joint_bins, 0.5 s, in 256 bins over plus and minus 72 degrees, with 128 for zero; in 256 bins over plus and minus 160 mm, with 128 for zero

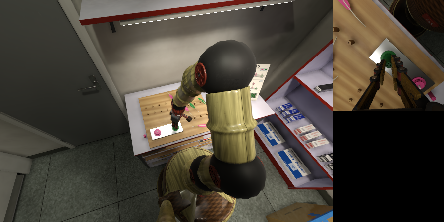R joints 6 -4 43 120 -1 21 -46, 378 -36 79, 0 -1 -100, -65 76 -1, 16. Torso joints 245. Camera 39 167 902, 49 -19 -85, -35 -94 0

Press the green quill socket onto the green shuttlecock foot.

128 131 130 126 128 125 128 15 128
